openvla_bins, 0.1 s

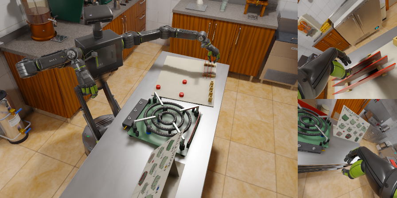R -304 -29 1214, -3 76 65, 62 53 -58, 24, tips 15 28 125, 23 66 125, 6 66 125, -10 40 66, -22 39 59. L 508 -302 1812, 5 77 64, -97 -13 23, 14, tips 15 -32 125, 24 -61 125, 6 -61 125, -10 -40 66, -22 -39 59. Base. Camera 1948, 3 -76 -65

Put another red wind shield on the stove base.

128 128 128 128 128 128 64 128 128 128 128 128 128 128 128 128 128 128 128 128 128 128 128 128 128 128 128 128 38 128 128 128 128 128 128 128 128 128 128 128 128 128 128 128 128 128 128
